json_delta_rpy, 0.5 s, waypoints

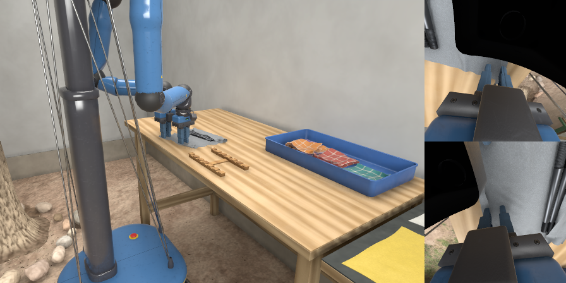R 302 -17 13, -1 0 -100, 97 23 -1, 21. L 268 101 14, 0 0 -100, -97 -23 0, 20. Base. Camera -331 -1233 478, 52 79 -32, 84 -54 1

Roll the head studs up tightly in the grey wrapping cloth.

{"right": {"position": {"x": -6.3, "y": -1.7, "z": -1.2}, "grip": 0.30}, "left": {"position": {"x": -6.2, "y": -0.6, "z": -2.2}, "rotation": {"roll": 0.2, "pitch": 0.1, "yaw": 0.0}, "grip": 0.30}, "base": {"forward": -0.1, "left": 0.0, "turn_left": 0.0}}
